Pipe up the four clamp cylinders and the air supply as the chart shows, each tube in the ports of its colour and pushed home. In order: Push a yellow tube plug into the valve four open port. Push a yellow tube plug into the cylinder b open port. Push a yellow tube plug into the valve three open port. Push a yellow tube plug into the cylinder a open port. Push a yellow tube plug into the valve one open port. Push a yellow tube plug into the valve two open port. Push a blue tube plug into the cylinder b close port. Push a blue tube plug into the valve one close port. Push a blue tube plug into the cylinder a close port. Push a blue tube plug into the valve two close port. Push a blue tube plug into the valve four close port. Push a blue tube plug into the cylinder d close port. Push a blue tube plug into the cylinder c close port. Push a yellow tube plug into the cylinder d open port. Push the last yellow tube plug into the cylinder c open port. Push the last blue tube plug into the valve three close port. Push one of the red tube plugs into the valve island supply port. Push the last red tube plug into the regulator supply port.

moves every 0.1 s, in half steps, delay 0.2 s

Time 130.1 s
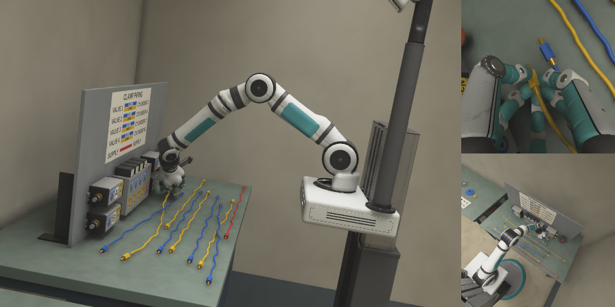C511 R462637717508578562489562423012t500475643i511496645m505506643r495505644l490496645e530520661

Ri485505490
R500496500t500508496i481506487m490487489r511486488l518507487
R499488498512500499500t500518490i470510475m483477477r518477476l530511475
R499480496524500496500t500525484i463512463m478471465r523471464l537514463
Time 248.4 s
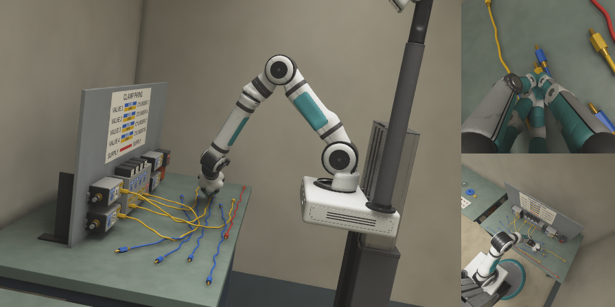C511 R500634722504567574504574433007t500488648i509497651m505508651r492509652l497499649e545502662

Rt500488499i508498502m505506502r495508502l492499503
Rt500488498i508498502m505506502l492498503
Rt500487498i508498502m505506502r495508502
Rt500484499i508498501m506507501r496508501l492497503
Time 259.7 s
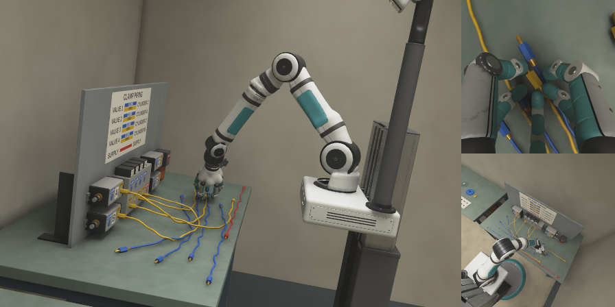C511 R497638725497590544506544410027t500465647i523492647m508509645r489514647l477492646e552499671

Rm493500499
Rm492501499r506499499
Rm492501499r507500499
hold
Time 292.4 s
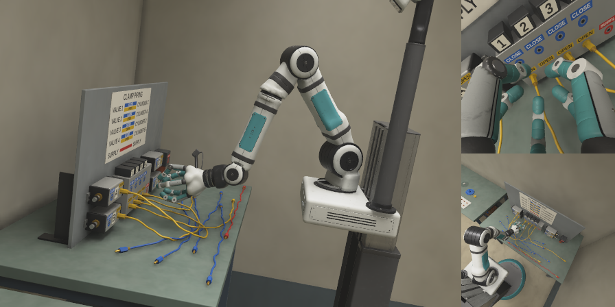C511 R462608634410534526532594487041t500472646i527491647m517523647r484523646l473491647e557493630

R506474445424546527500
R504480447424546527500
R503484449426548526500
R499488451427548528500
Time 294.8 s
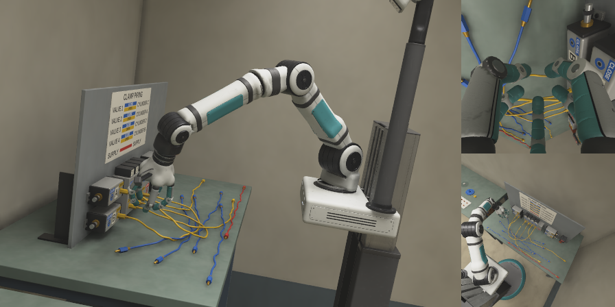C511 R454609577480595525495473596041t500472646i526491647m517523647r483523646l473491647e546508610

R475542476457580493500
R472548481459580488500
R472552489470562489500
R474550497484534494500
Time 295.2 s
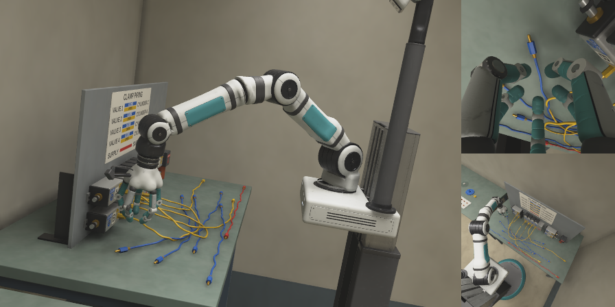C511 R447620570495600500558503582041t500472646i526491647m517523647r483523646l473491647e537518611

R484534500493514498500
hold
R502498501
hold
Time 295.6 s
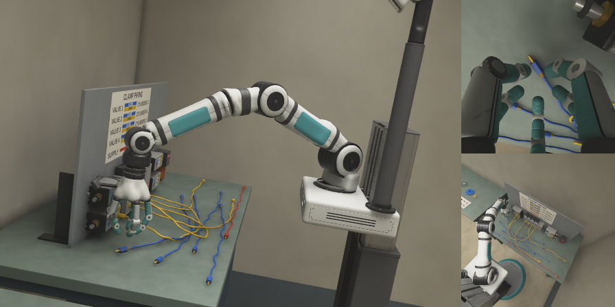C511 R444626569497600496566505575041t500472646i526491647m517523647r483523646l473491647e532525612

Rt500495500i497501500m498497500r502497500l504501500
Rt500494500
hold
hold
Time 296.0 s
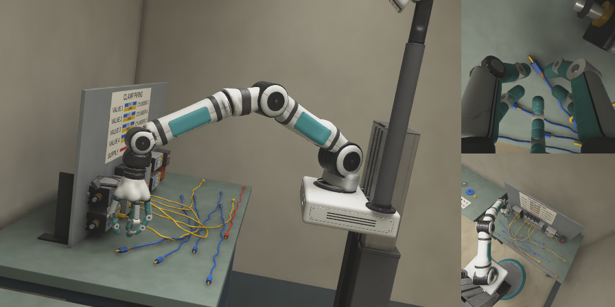C511 R444626569497600496566505575040t500467646i524492647m515521647r485521647l476492647e533525612

Rt500499500
R502498501
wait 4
R508520506500506500500
R515540508500510500500
R515544508500510500500
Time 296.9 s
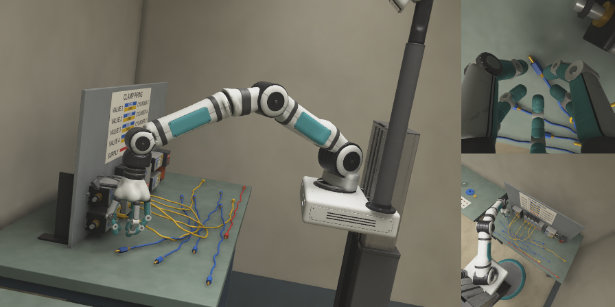C511 R445628570497600496567505574040t500465646i524492647m515520647r485520646l477492646e532525612

R510536506501506502500
R505528503
R503518503
R501512502500500500500
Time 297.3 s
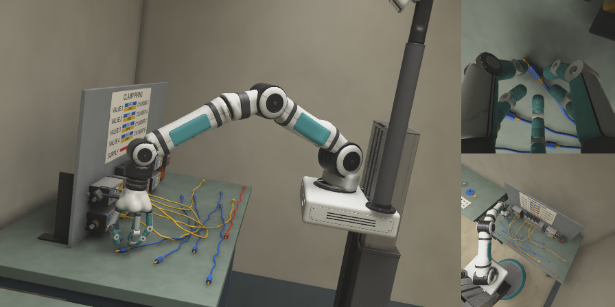C511 R447637571496600497571505571040t500465646i524492647m515520647r485520646l477492646e532527611

R502508501
R502504501
hold
hold
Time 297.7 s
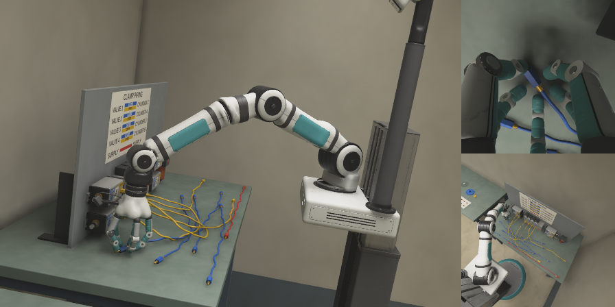C511 R446639571496600497571505571040t500465646i524492647m515520647r485520646l477492646e531528611

hold
Rt500500501
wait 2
Ri496501500m497497500r503497500l504501500
hold
Rt500498499i496501500m497497500r502497500l504501500
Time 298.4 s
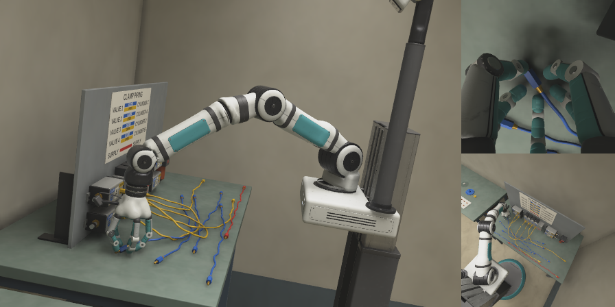C511 R446639571496600496571505571039t500466647i523492647m514520647r486519646l477492647e531528611

Ri496502500m498496500r502496500l504501500
Rt500497499m498496500r502496500
Ri498501500m498496500r502497500l502501500
Rt500501500m497497500r503497500
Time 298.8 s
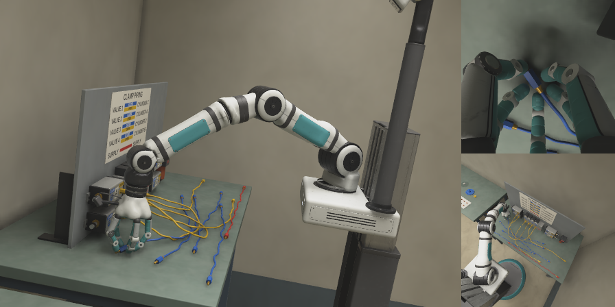C511 R446639571496600497571505571033t500464646i518494647m511515647r489515647l482494647e531529611

Rt500503501m498497500r502497500
Rt500505501
Rt500506501
Rt500507500m498498499r502498499
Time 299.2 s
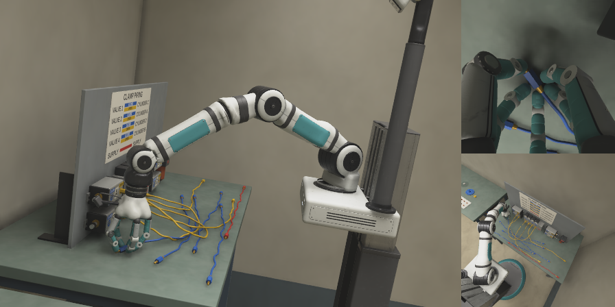C511 R446639571496600497571505571029t500465647i518494647m510513647r490513647l483494647e531529611

Rt500505499m497498498r503498499
Rt500502499i499500500m499499499r501499499l501500500
R505498503487500512500i495501500l504502500
R508496506472500528500l505502500
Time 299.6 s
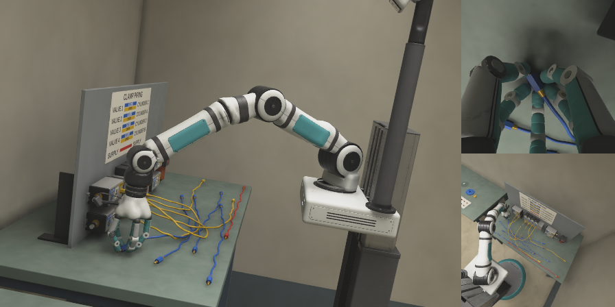C511 R446639571496600497571505571024t500470647i517494647m509512647r491512647l483494647e531529611

R508490508469500531500i495502500l505502500
R508490508472500526500
R505494505477500523500t500504499i493502496m496495497r504495497l507502496
R505494505479502522500t500509496i487504491m492490493r508490493l513504491
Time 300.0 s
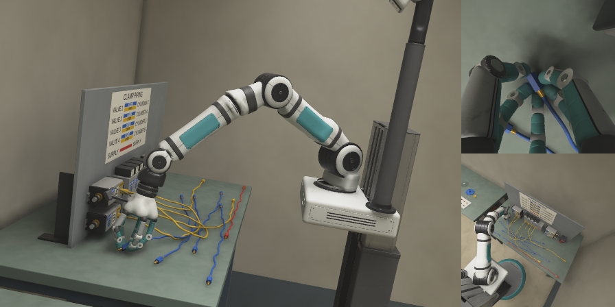C511 R447638571477595477567533567023t500470646i514495648m509512647r491512646l486496648e536516617

R505494505481500520500t500513494i481506487m489485489r511485489l518505487
R504494505485500514500t500511495i482506488r510487490
R503494503487500512500m490487490l517505489
R505494503489500511500
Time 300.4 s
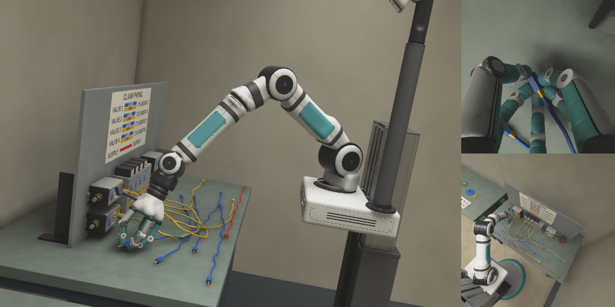C511 R447637571463586464561551561017t500473645i513496646m507509645r493509645l488496646e538512620

R505494505489500511500m490488491
R505494503489500511500
R503494503491500511500
R501494504
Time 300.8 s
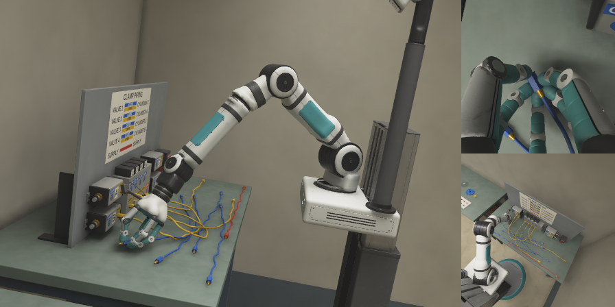C511 R448637572457579457556561556017t500473645i513496646m507509645r493509645l488496646e539510621

hold
hold
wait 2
R504494501493500506500t500514494i478507485m488485487r512485488l521507486
R504488501487498512500t500524487i467511472m480475474r519475475l532510473
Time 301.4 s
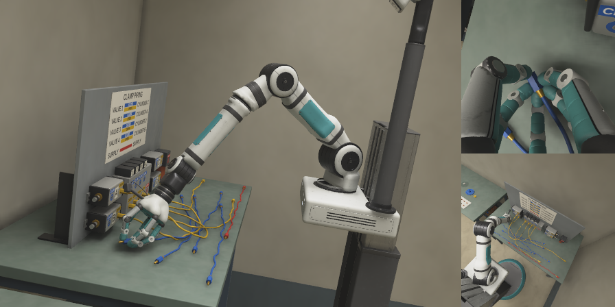C511 R447636572455578456555562555017t500473645i513496646m507509645r493509645l488496646e539510622

R503484503483498515500t500530480i460513460m476469463r523469464l539512461
R501480504487500514500t500524484i463512463m479472466l537511463
R501476504492502510500i464512464m479473467l536511464
R502474501495500505500r521473467l536511465
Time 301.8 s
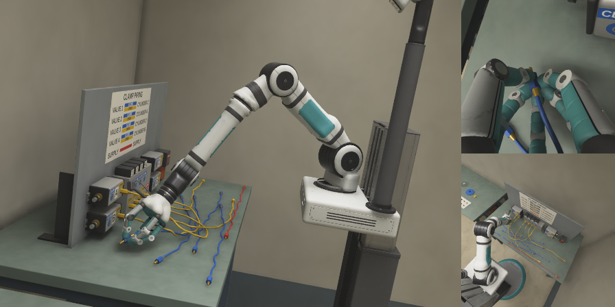C511 R448633572449569449549572549007t500479643i510497644m505505642r495505643l490497644e539509623

R504480501
R502488501
R502494501
hold
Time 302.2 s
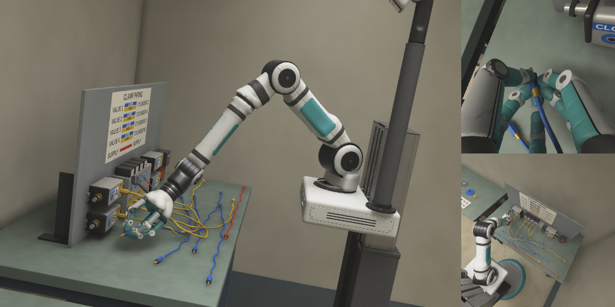C511 R448630572447567448547574547007t500479643i510497644m505505642r495505643l490497644e541507624

hold
R511478501501504496500
R521458501506510490500
R521452502510516491500
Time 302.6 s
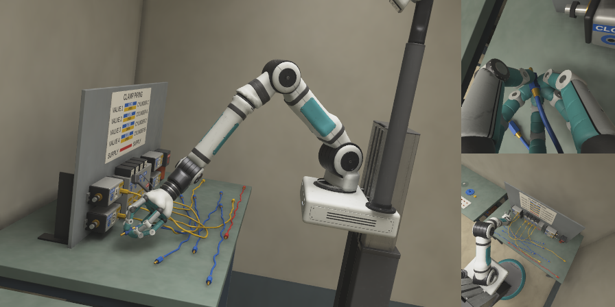C511 R448628572448568448549574547007t500479643i510497644m505505642r495505643l490497644e542506624

R518460505512520491500
R514464506512522491500
R513462511513530494500
R513458517515540500500t500522485l536512465
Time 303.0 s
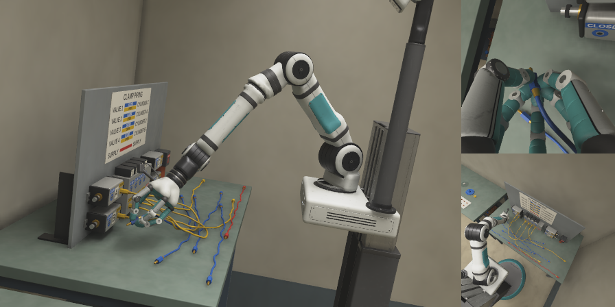C511 R452619573446575461560566545007t500479643i510497644m505505642r495505643l490497644e551498623

R510472522514538505500
R506490521510528506500
R499500521506524509500
R498500521505524509500
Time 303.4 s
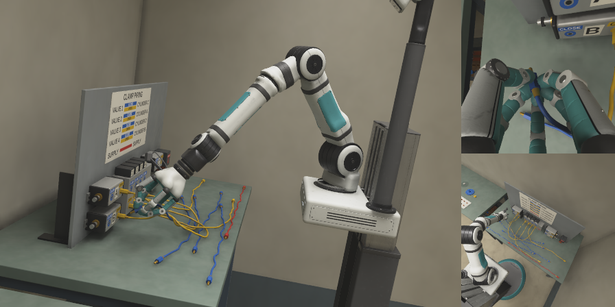C511 R453614577438576483569564534007t500479643i510497644m505505642r495505643l490497644e557494621

R495506520505526511500
R491516521505530517500
R486526518501532525500
R484534517496530532500
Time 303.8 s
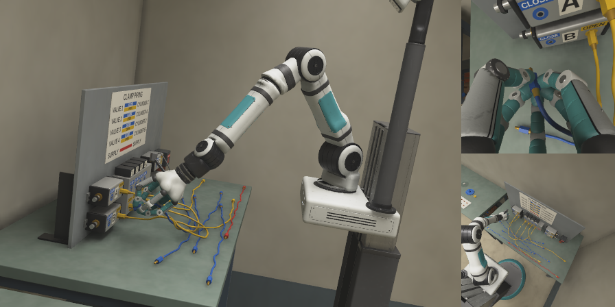C511 R451615582429570498568569523007t500479643i510497644m505505642r495505643l490497644e556497617

R483538515491528536500
R481546514482524540500
R478552512478516539500
R479552508483510528500
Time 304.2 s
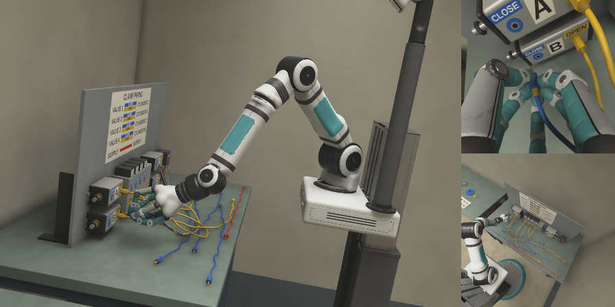C511 R446623585414551510551586505007t500479643i510497644m505505642r495505643l490497644e548507609

R483544507490506515500l536513465
R493524504496502507500
hold
R503498503t500524483i463512463m479472467r521472466l537512463
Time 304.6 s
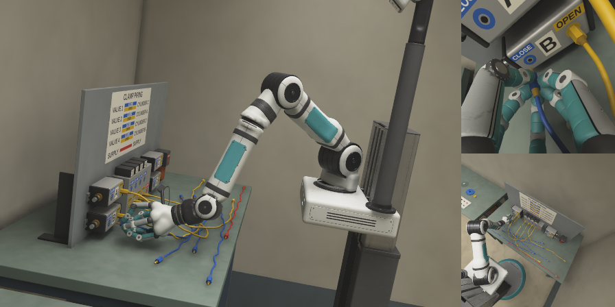C511 R442633586409539511539592495007t500479643i510497644m505505642r495505643l490497644e541518605

hold
hold
R501498502
R488496503
R478496504
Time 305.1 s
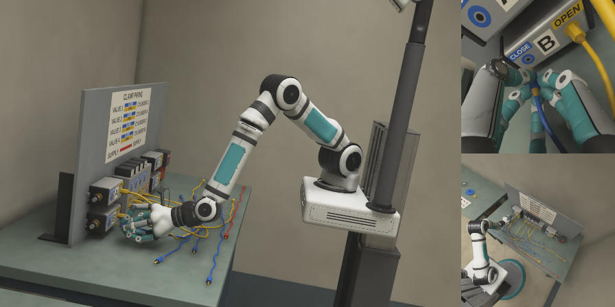C511 R442633586409539510539592495007t500479643i509497644m505505642r495505643l490497644e540518605

R479496506
R486496504
R494496502
R496498501
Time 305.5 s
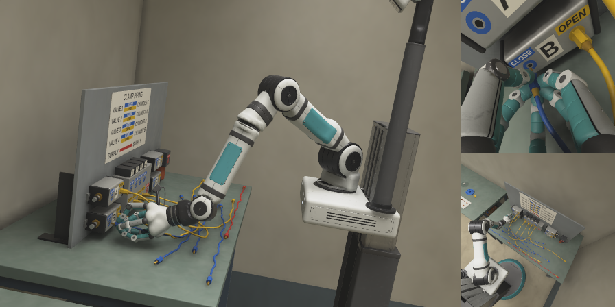C511 R437632587409539511539592495007t500480643i510497644m505505642r495505643l490497644e539519606

R494498502
R492498502
hold
hold
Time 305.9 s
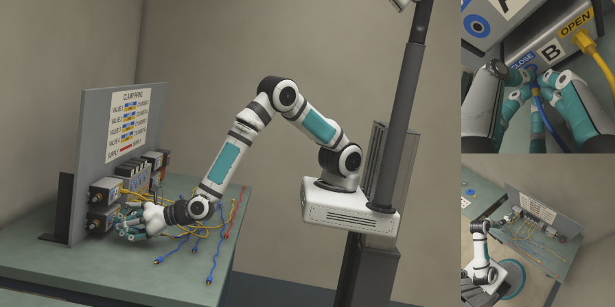C511 R436633587409539510539592495007t500480643i510497644m505505642r495505643l490497644e538520607

hold
R495498504
R491498505
R487498506
R485498506
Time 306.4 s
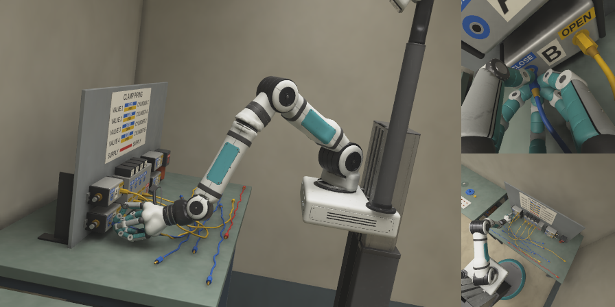C511 R435633587409539510539592495007t500480643i510497644m505505642r495505643l490497644e538520607

R485498504
R481498505
R479498506
R479498506
